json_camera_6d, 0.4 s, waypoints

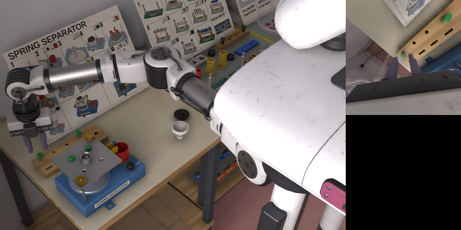R -384 90 1271, 0 75 66, 97 -17 19, 29. Base. Camera 989, 0 -75 -67
{"arm": {"position": [-0.384, 0.090, 1.271], "rotation": [-0.257, -0.641, 0.724, 0.966, -0.169, 0.193], "gripper": 0.029}, "base": [0.000, 0.000, 0.000]}

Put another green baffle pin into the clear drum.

{"arm": {"position": [-0.384, 0.110, 1.289], "rotation": [-0.259, -0.640, 0.723, 0.966, -0.171, 0.195], "gripper": 0.029}, "base": [0.000, 0.000, 0.000]}
